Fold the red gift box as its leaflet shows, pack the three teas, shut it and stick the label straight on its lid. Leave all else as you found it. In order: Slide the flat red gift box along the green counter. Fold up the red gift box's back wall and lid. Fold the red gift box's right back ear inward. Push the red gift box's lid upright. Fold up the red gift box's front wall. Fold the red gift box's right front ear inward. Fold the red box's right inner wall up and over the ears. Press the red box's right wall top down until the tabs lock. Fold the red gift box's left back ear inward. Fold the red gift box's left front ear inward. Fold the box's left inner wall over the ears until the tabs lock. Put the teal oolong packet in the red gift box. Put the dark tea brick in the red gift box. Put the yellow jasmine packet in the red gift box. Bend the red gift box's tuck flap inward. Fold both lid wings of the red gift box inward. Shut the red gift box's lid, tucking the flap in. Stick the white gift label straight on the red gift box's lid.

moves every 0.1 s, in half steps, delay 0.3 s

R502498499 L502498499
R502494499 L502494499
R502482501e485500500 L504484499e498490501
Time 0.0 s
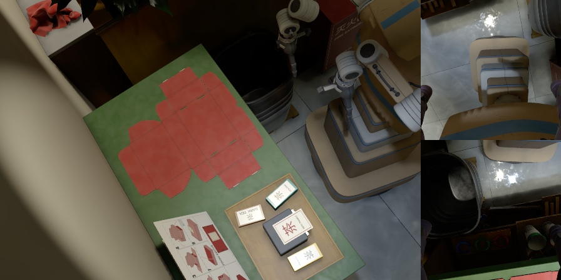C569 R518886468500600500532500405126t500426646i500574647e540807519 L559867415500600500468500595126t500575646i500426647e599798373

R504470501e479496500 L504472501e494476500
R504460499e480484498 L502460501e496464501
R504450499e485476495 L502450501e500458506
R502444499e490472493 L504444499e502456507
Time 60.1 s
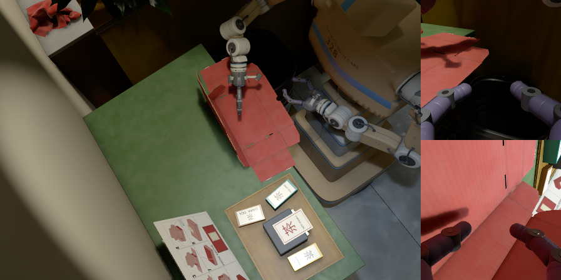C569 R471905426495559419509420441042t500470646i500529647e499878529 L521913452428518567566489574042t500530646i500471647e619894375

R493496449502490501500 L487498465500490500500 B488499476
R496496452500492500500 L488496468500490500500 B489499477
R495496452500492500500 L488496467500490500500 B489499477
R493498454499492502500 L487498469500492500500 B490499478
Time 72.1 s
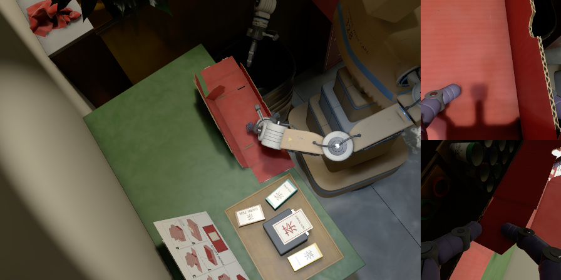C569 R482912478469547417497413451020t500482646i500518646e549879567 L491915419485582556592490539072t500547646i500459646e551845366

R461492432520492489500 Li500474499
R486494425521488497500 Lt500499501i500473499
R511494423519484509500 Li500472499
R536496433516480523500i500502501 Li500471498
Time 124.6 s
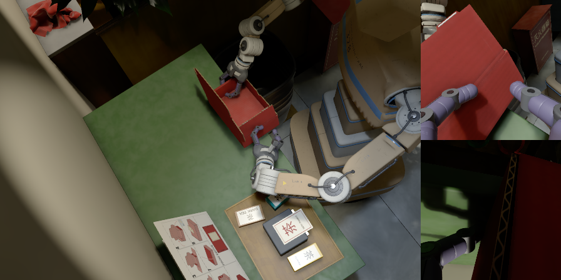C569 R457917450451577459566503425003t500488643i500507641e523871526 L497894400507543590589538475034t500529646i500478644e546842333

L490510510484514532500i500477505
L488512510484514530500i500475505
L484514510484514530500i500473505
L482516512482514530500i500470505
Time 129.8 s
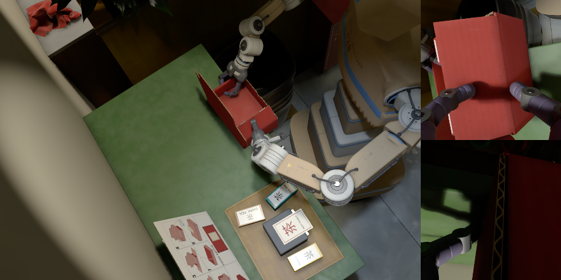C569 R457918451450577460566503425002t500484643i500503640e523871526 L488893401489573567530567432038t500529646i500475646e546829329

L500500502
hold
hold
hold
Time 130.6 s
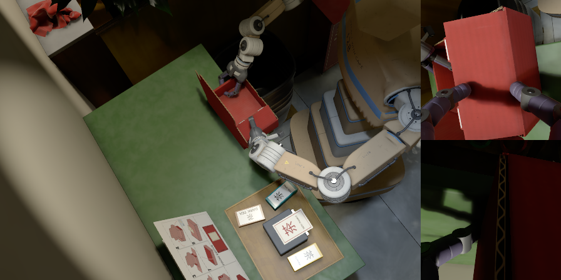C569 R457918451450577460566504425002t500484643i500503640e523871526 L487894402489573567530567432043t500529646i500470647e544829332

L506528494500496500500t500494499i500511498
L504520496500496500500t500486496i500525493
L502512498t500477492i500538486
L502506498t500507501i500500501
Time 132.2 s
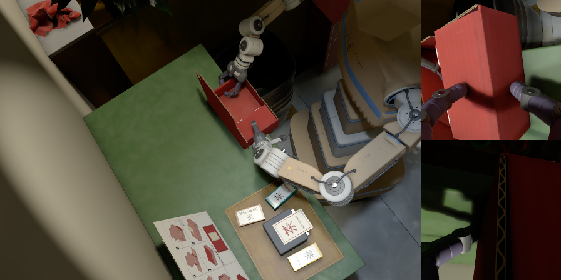C569 R457918451450577460566504425002t500484643i500503640e523871526 L489903402486573567532567433048t500530646i500466648e546836330

L498504506476490500500e480476524
L498504506474490500500i500505499
L498506506474490500500
L498508506476492500500i500504500
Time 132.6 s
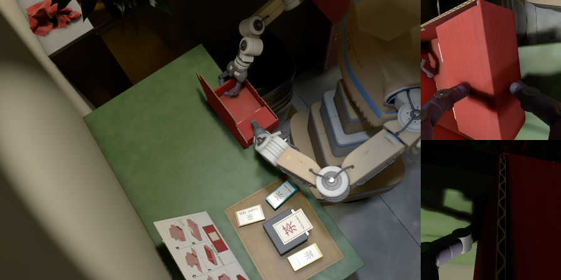C569 R457918451450577460566504425002t500484643i500503640e523871526 L488904403483583553537555425044t500530646i500469647e543833333

L498508506476492502500i500503500
L500508506476494502500
L502510504476494500500
L500512504476494500500
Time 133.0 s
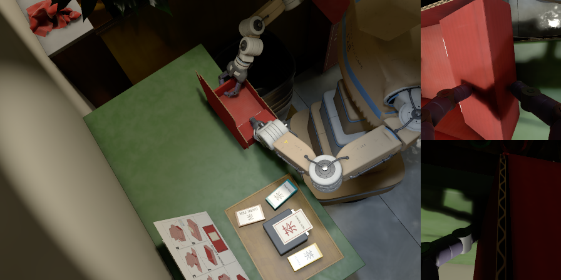C569 R457918451450577460566504425002t500484643i500503640e523871526 L487906403479591536542541419041t500530646i500472646e539828340

L500512504478496500500
L502512504478496500500
L502512504478494500500i500501501
L502512502480496500500
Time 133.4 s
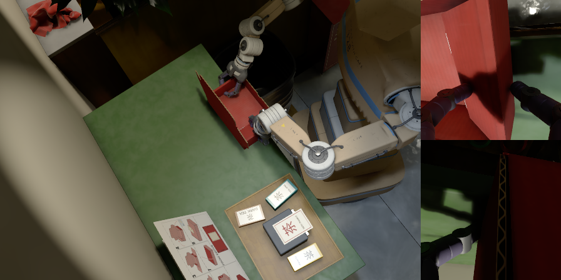C569 R457918451450577460566503425003t500484643i500504640e523871526 L487908404477596519545527415041t500530646i500472646e534826349

L502512500482496500500
L500512500484498498500
L500514502486498496500
L502512500488498496500
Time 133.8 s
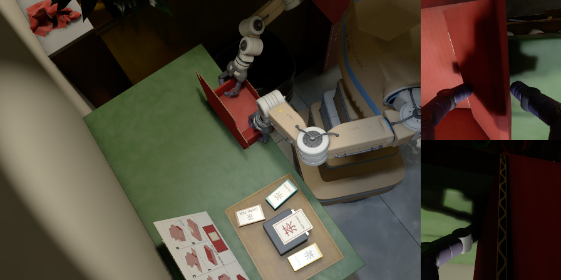C569 R457918451450577460566503425003t500484643i500504640e523871526 L487910405477597503548515413042t500530646i500471647e531825359

L502512500488500496500
L502512500488500496500i500501500
hold
L502502498
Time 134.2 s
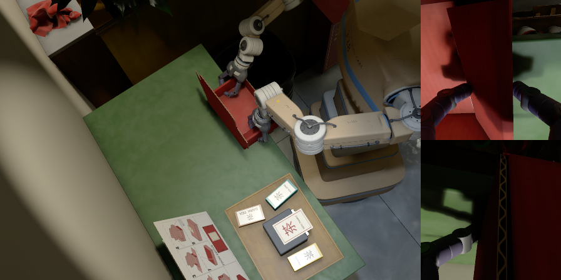C569 R457918451450577460566503425003t500484643i500504640e523871526 L487913405479598493550505413042t500530646i500471647e530825368

hold
hold
L504500496t500496500
L506502494t500494500
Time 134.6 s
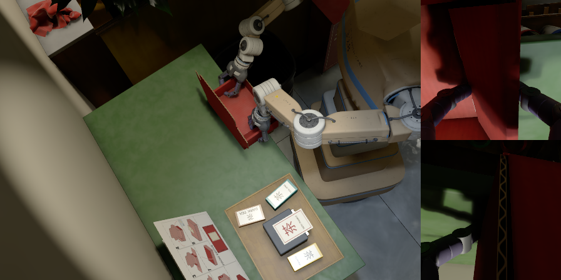C569 R457918451450577460566503425003t500484643i500504640e523871526 L487914405481598489550501413042t500530646i500471647e529826373

L506502494t500494500
L506502494t500494500
L506502494t500494498i500511497
L506500494t500482493i500531489
L506500494t500473486i500546477
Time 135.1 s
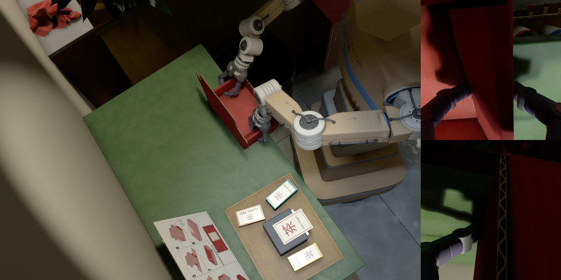C569 R457918451450577460566503425003t500485643i500504640e523871526 L487915404480597489550501413038t500525646i500471647e529826372

L504500494t500472484i500541476
L504500492t500470484i500541476e498494500
L504498494i500536479e498486502
L502496498t500474487i500527485e498486502
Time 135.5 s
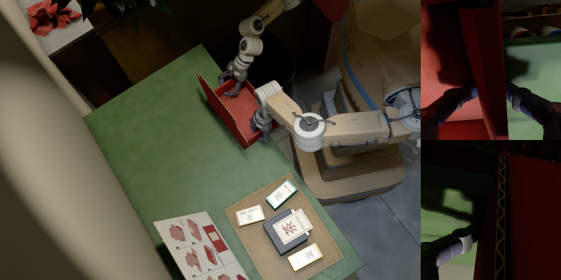C569 R457918451450577460566503425003t500484643i500504640e523871526 L488915403480597489550501413021t500518644i500481645e529827371

L502498498500500500500t500475487
L502498496i500529483
L502498496
L502498496t500479488i500528484
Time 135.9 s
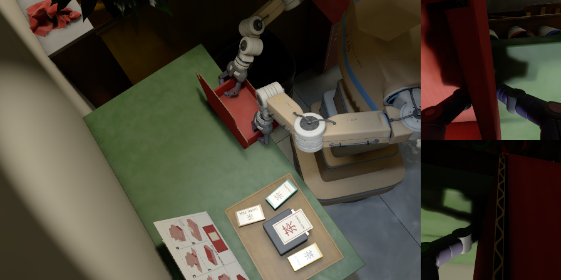C569 R457918451450577459566503425002t500484643i500504640e523871526 L489915402481597489550500413003t500511642i500491641e529825370

L504498496t500485492i500521490
L504498496502500502500t500490496i500513495
Lt500492497i500511496
L502500494502500500500t500488494i500516493
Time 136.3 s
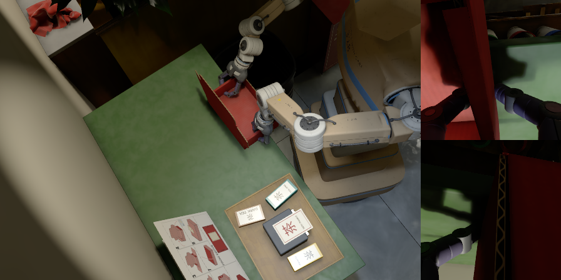C569 R457918451450577459566503425003t500485643i500504640e523871526 L489915402481598489550500413003t500509642i500490642e529824370

Lt500485492i500521489
L502498496t500482490i500526486
Lt500480487i500529482
Lt500477486i500533479
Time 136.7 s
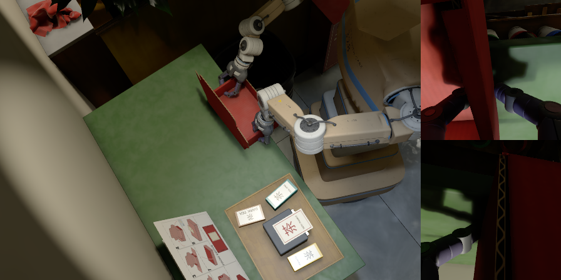C569 R457918451450577459566503425003t500485643i500504640e523871526 L489915401480597490550502413004t500510643i500489643e530825368

hold
Lt500475485i500536478
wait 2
L502502498498500498500
L502506498494500498500
L502508498494500496500
L502512498494500496500
L502514498
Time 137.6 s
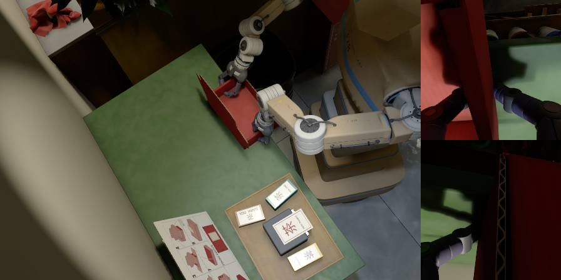C569 R457918451450577459566503425003t500485643i500504640e523871526 L489916401481598490550501413003t500508643i500489643e530825369

L502516498502500500500
L504518496506500502500i500536476
L504520496508502504500
L504520496510500504500
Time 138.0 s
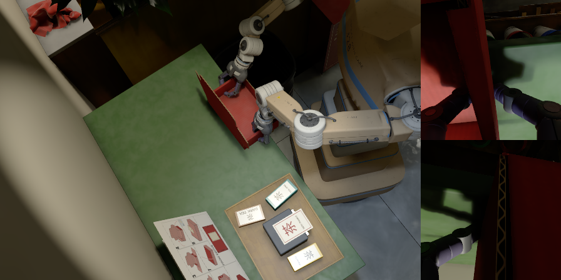C569 R457918451450577459566503425003t500485643i500504640e523871526 L489916401482597486550497413002t500508643i500489643e529825373

L504520496508500504500
hold
L502520498
hold
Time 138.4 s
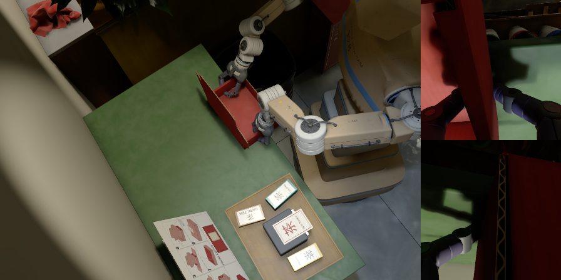C569 R457918451450576459566503425003t500484643i500504640e523871526 L489916401479597491550503413002t500508642i500489643e530825367

hold
L502522498496500494500
L502524500490500490500
L500524500486500490500
L502524500486500490500
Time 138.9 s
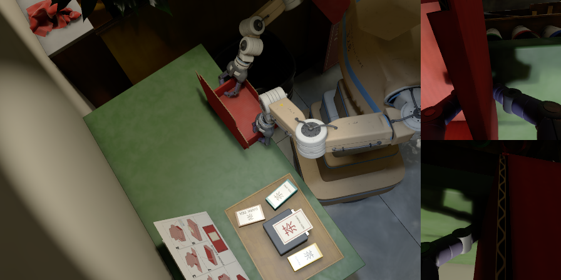C569 R457918451450576459566503425003t500484643i500504640e523871526 L489916401477597493550505413002t500507642i500489643e530826366

L502524500488500492500
L502526498492500494500
hold
hold
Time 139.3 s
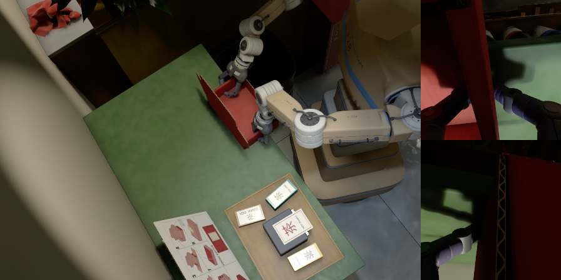C569 R457918451450576459566503425003t500485643i500504640e523871526 L489916401483597484550495414002t500508642i500489642e529826375

L504524498500502496500
hold
L502524498500500498500
hold
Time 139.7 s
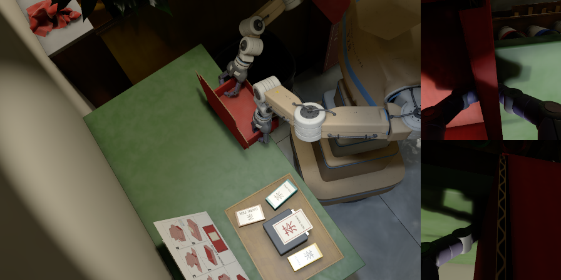C569 R457918451450576459566503425003t500484643i500504640e523871526 L489917401485597481550490414002t500508642i500490641e529826379

hold
R508520498t500522490i500478487 L506524496504500514500
R506510498t500508497i500492496 L508524496506498528500
R504502498t500499500i500501500 L508524494507496534500
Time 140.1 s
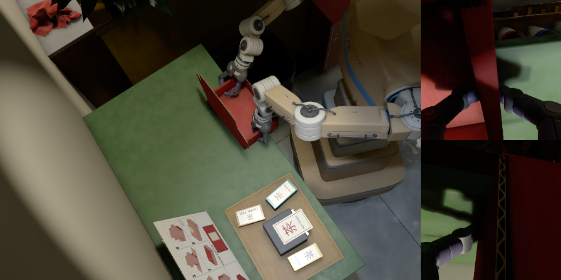C569 R457918451450576459566503425003t500484643i500504640e523871526 L489917401486597480550490414002t500509642i500490641e529826379

R502496500t500497500i500502500 L508522496507494536500e503514464
R500496498t500497500i500502500 L510520496507494536500
L510520496507496534500
L508520498508496528500
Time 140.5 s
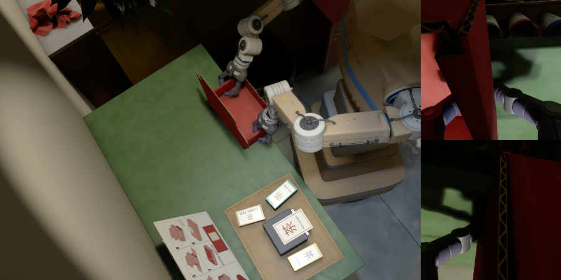C569 R457917451452578460567503425005t500483643i500505640e523871525 L489917401469593483552502415002t500508642i500489641e530827371

R502496500t500503500 L508520498508496522500
L506520498504498512500
L506520500
L504520500500500500500
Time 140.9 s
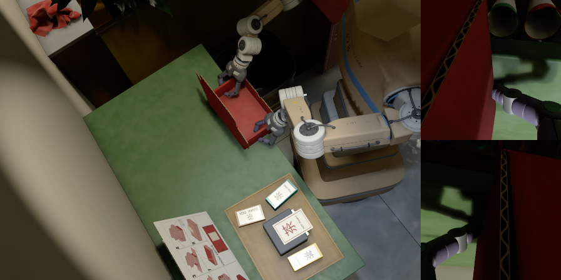C569 R457917451452578459567502426010t500480643i500507641e522871525 L489917401445583486552521417002t500507641i500488643e530829367

Rt500502499
hold
hold
R504474500t500502499
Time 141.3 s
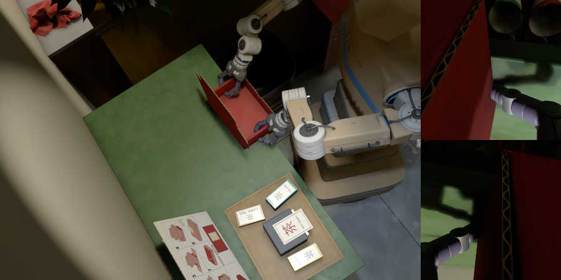C569 R457917451452578459567502426009t500482643i500508641e522870525 L489917401442580487551523417002t500506641i500487643e530830366

R506448500
R506436498t500503499
R506432494i500498499
R508422484
R508420478e458444479
